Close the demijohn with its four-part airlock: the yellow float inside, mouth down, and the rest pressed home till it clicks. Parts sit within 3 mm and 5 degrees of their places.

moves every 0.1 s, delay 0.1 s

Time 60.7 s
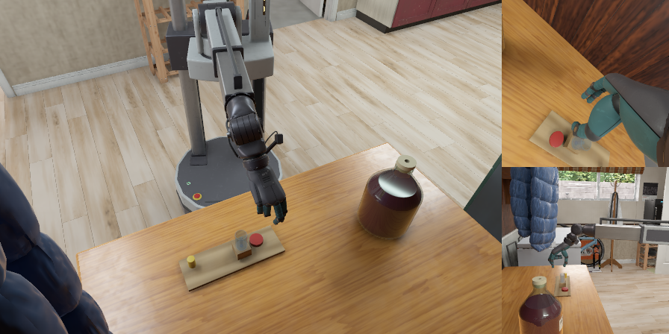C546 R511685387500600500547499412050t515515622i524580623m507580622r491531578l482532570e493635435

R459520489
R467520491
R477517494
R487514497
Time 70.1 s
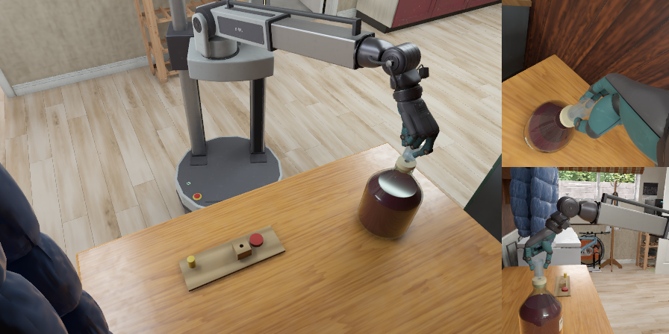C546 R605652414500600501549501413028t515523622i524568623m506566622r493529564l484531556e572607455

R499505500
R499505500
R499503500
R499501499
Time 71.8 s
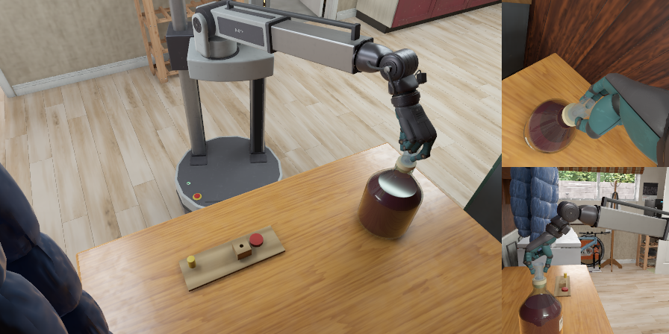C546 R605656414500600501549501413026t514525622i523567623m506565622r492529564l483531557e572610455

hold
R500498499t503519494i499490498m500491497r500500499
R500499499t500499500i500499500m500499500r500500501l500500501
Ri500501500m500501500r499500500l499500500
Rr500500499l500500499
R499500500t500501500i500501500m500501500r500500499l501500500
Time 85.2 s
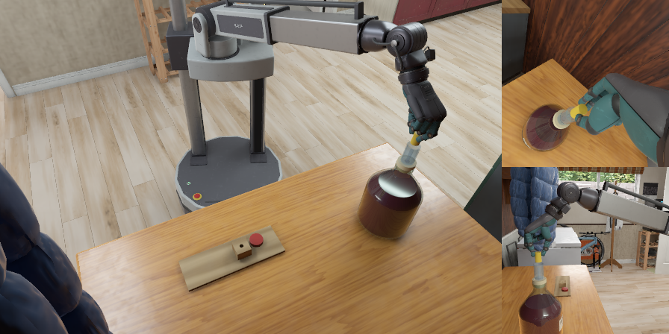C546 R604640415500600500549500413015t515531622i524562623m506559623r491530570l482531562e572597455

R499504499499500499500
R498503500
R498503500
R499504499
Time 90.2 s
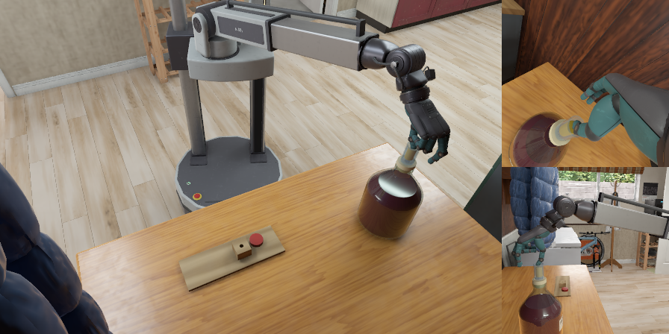C546 R609649408504600493549492413045t515517622i524577623m506577623r491532578l482532570e574607452

R499499499
hold
hold
hold
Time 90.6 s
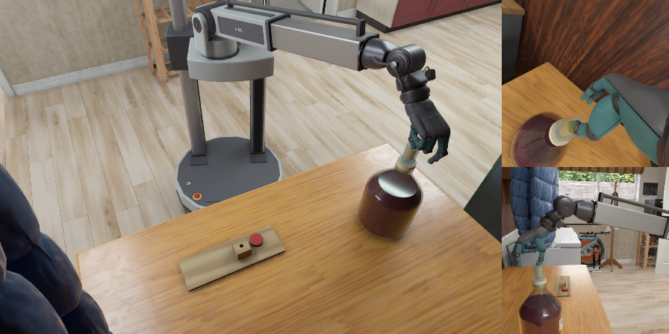C546 R609649408504600493549492413045t515517622i524577623m506577623r491532578l482532570e574606452

hold
R499500500
R499501500
R498501499
R497501498
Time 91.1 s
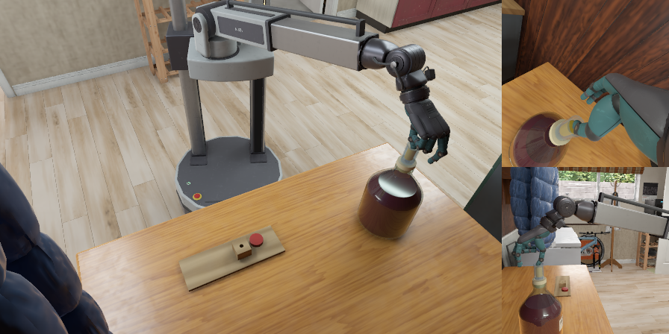C546 R609649408504600493549492413044t515518621i524577623m506577623r491532578l482532570e574607452

R497501497
R497501497
R497501497t499500501
R497501497
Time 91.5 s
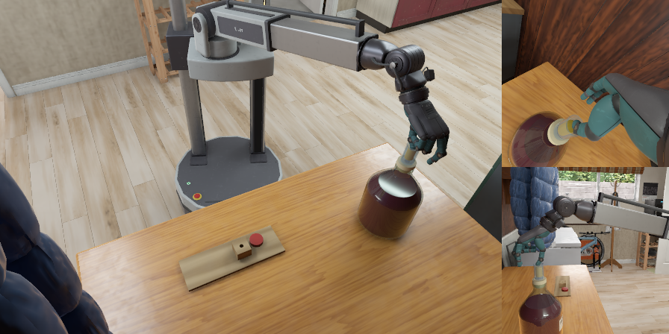C546 R608649407504600493549492413044t516518622i524577623m506577623r491532578l482532570e573607452

R497501496t499499501
R497500496
R498492498
R497484500
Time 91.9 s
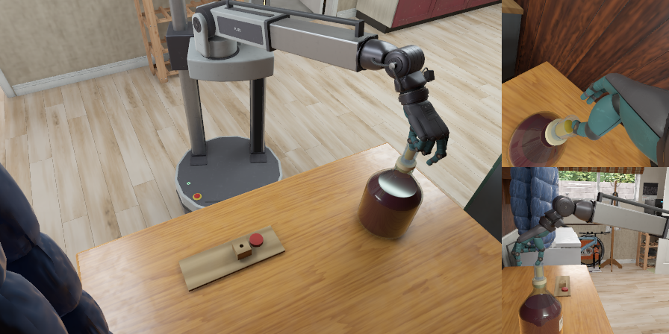C546 R607648406504600493549492413045t516517622i524577623m506577623r491532578l482532570e573606451

R494484507
R491489514
R491494515
R492498513t500501499
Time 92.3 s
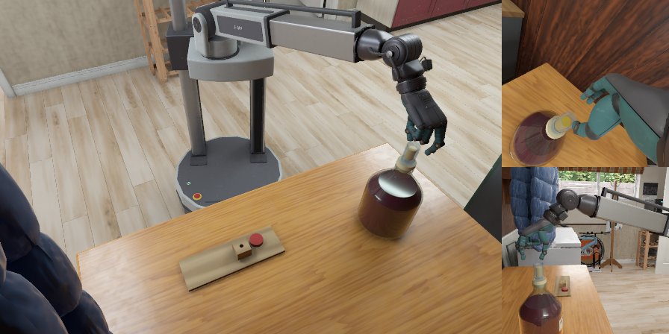C546 R605643410504600493549492413045t515517623i524577623m506577623r491532578l482532570e571602454

R495499507500500500500
hold
hold
hold
R495496499t500496500i500504500m500504500
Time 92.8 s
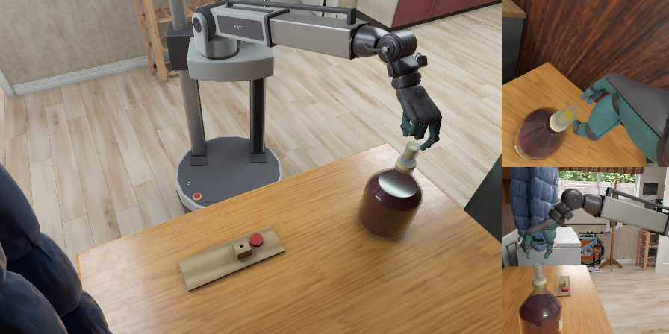C546 R603642413504600493549491413044t515518622i524577623m506577623r491532578l482532570e569601458

R488493497500499500500t500494500i500506500m500506500
R477500495500498500500
R467511493501497500500
R460521491501496500500
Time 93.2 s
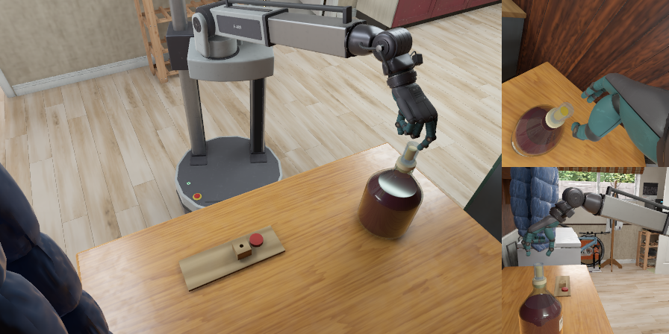C546 R598642412504600492550491414054t515513622i524582623m506582623r491532578l482532570e564601457

R457527490501496501500
R456530490501496501500
R456530490501495501500
R456530490501495501500
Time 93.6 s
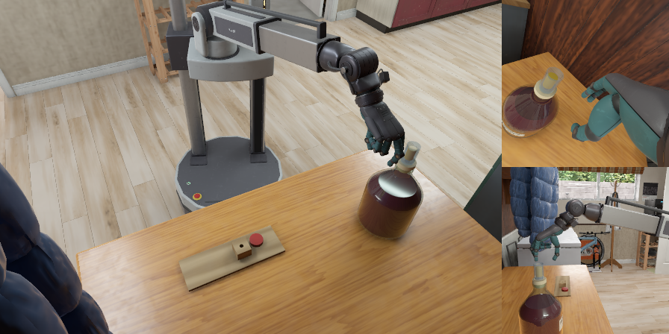C546 R581653408504600494555493417056t515512622i524583623m506583623r491532578l482532570e547610453

R456530490501496500500
R456531491501496500500
R457530491501496501500
R456530490501496501500
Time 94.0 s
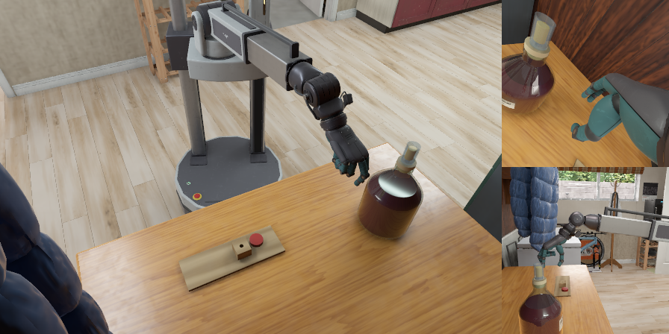C546 R562666404503600495561494421056t515512622i524583623m506583623r491532578l482532570e529621448

R456529490501495501500
R456530490501495501500
R456530490501496501500
R456530491501496501500
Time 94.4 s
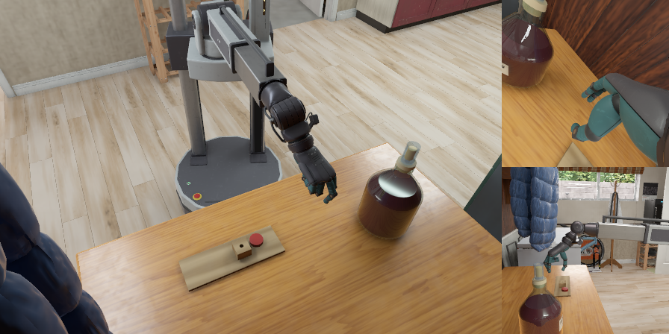C546 R543680400502600497567496426056t515512622i524583623m506583623r491532578l482532570e512633443

R457531491501496501500
R457531491501496500500
R458531491501496500500
R459533491501495501500
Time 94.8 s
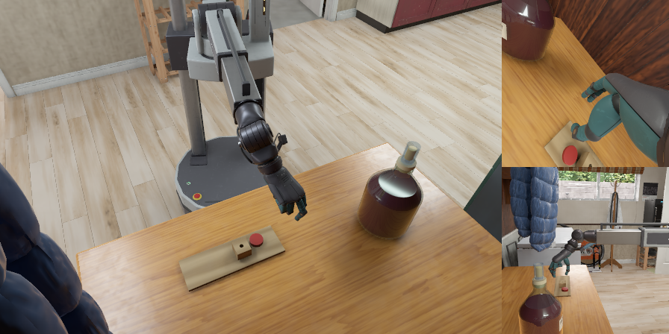C546 R524693396502600498571497430056t515512622i524583623m506583623r491532578l482532570e496644438

R462533491501495501500
R469530493501497501500
R476526495501498501500
R484520497500498501500
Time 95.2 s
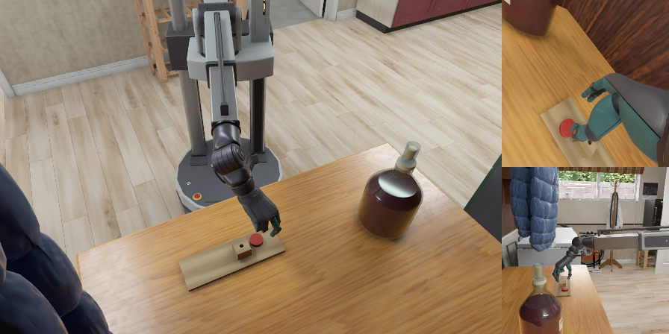C546 R508707392501600500576499435056t515512622i524583623m506583623r491532578l482532570e482656432

R492515498500498500500
R497509499
R498505500
hold
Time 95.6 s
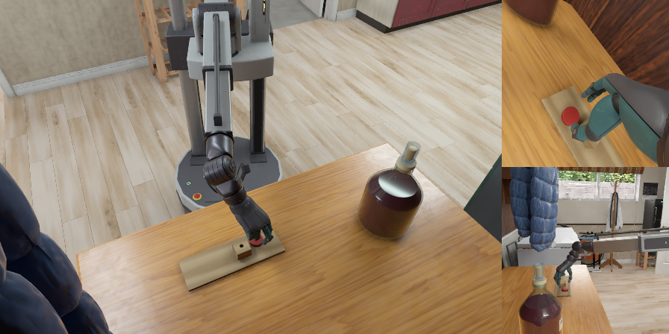C546 R504714391501600500578499437056t515512622i524583623m506583623r491532578l482532570e478662430

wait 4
R500500500
hold
R500500500
hold
hold
R499506500m500498500
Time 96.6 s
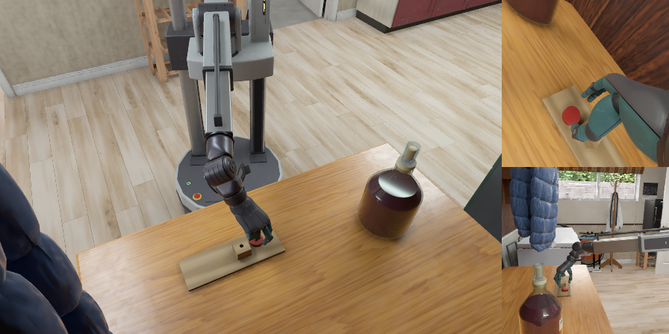C546 R504715392500600500577500437056t515512622i524583623m506583623r491532578l482532570e478662431

R499513501t500504500i500497500m500495500
R499518501
R499519500i500497500m500495500
R499515500t500502500i500497500m500495500
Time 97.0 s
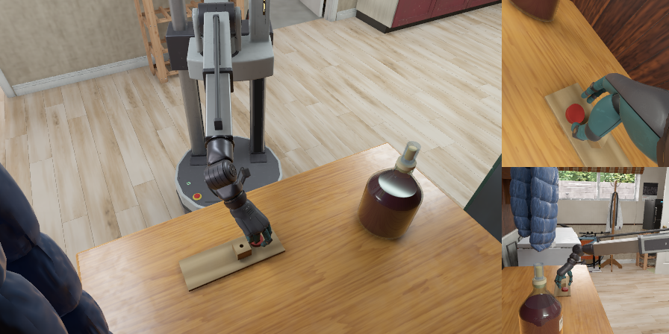C546 R504720392500600500577500437051t515514622i524581623m506579623r491532578l482532570e478666431

R499510500t500502500i500497500m500495500
Ri500497500m500495500
R499502500t500502500i500496500m500495500
Rt500503500i500495500m500495500
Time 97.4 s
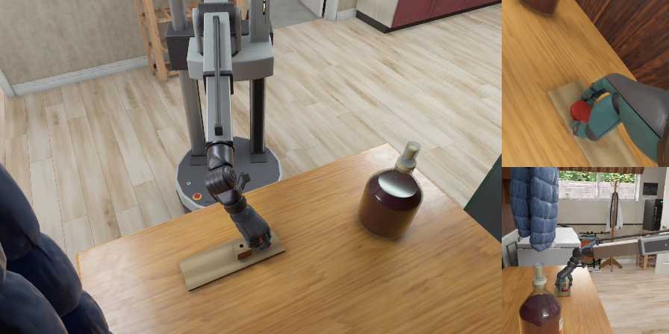C546 R504724392501600500577499437044t515517622i524578623m506574623r491532578l482532570e478670431

Ri500494500m500495500
Rt500504500i500493500m500495500
Rt500504500i500493500m500495500
Rt499500500i500498500m500494500
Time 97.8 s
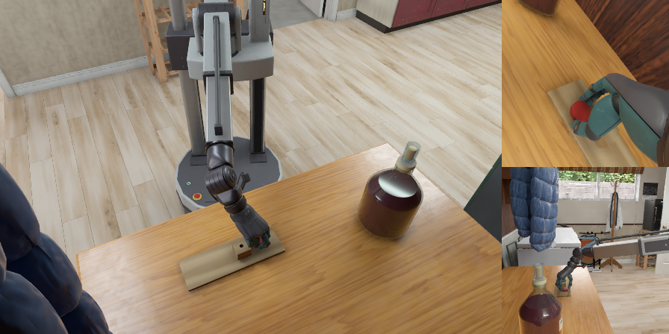C546 R504724392501600500577499437039t515518622i524572623m506571623r491532578l482532570e478670431

Rm500494500
Rt500504499i499495499m500498499
Rt501511498i499492499m500496498r500499498l501500499
R499501500t502516497i499490498m500494497r500499496l501499496
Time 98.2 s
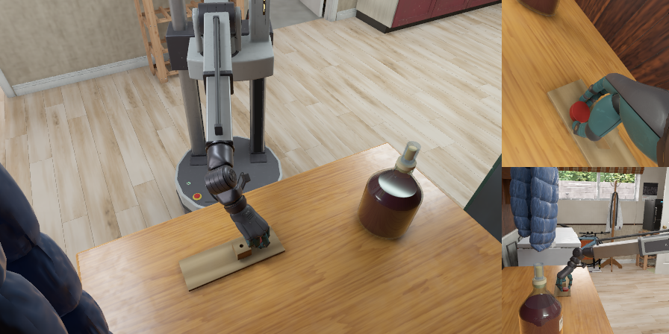C546 R504724392501600499577499437038t515517622i524570623m506569624r491532578l482532570e478670431

R499494499t502517497m500493498l502499496
R501485499501501500500r500499496l502499496
R506478501500502500500r500499496l502500496
R512476503500502500500r500499496l501499496
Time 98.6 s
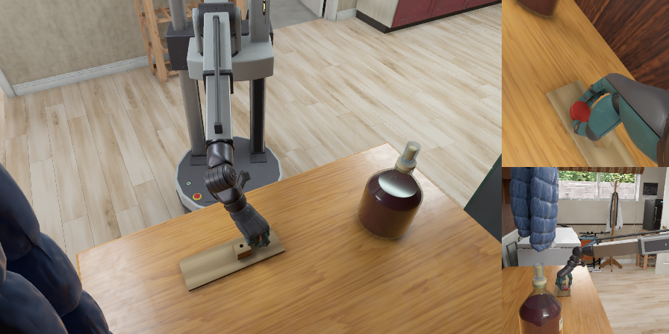C546 R504721392500600500577500436035t515518622i524569623m507568623r491531575l483531566e478668431

R521470504500503501500m499494498r500499496l501499496
R530465506500504500500r500499496l500499496
R535463507500504500500
R536464507500504500500r500499496
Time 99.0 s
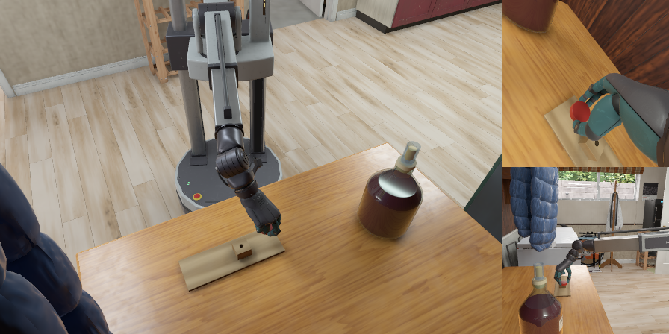C546 R513708394500600500574500433035t515518622i524569623m506568623r492529571l484530561e486656434

R537464507500504500500r500499496l501501499
R537463507500504500500
R536463507500504500500i498490499r500500496l500501499
R536463507500504499500
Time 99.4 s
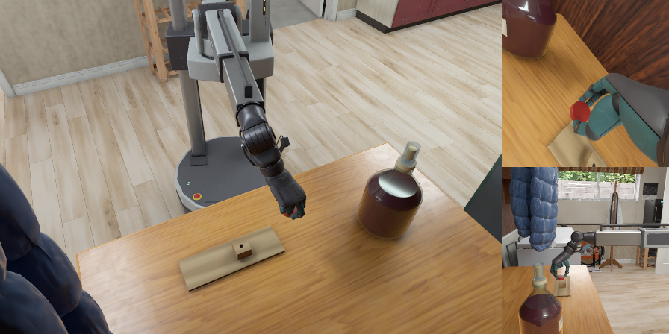C546 R529692397500600500570500428035t515518622i524569623m506568623r492528567l484530558e502642439

R537463508500504499500
R537464508500504500500
R537464507500504500500
R537464507500504500500
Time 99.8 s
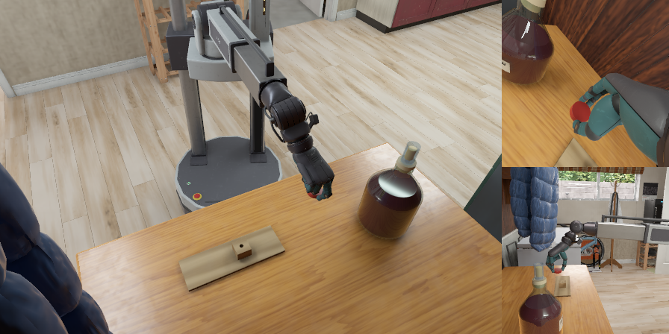C546 R546676401500600500565500424035t515518622i524569624m506568623r492528565l483531557e517628443

R537463507500504500500i499490498r500501497l501500500
R537464507500504499500
R538466507500504499500
R540468508500504500500
